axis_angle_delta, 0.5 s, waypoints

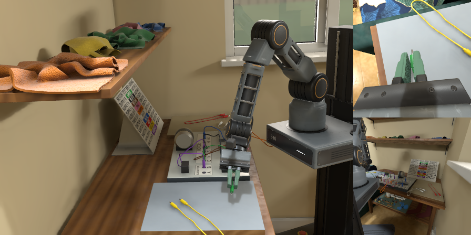R 507 212 92, 44 58 -68, 85 -51 11, 10. Base. Camera 1025 1190 676, -32 -90 -31, -93 35 -6

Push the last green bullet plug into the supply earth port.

position: -5.2 -4.2 3.6; rotation: -1.00 0.08 0.03 35.6; gripper: 0.0
base: 0.0 0.0 0.0
